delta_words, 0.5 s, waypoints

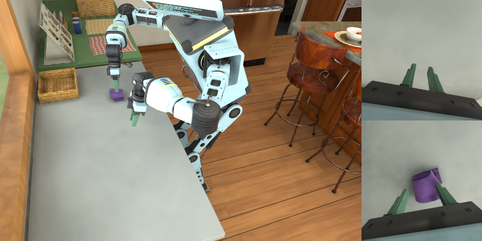R -314 894 1297, 4 97 -22, 16 -23 -96, 68. L -167 801 910, -24 97 -8, 30 0 -95, 30. Base. Camera 1741, 4 65 76, 100 -5 0

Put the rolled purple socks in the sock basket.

R left 2 down 11 tipnear 2 B500500500
